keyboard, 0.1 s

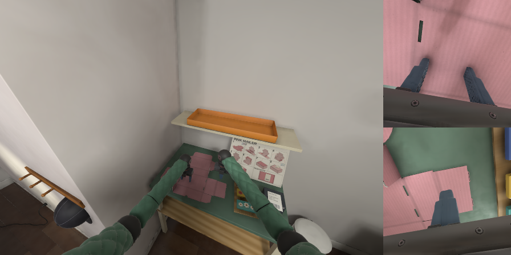R 218 819 668, -1 100 0, 94 1 -34, 0. L -46 894 708, 0 100 0, 94 0 -33, 60. Base. Camera 908, 0 50 86, 100 0 0

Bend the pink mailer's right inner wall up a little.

R> d12 f8 s16
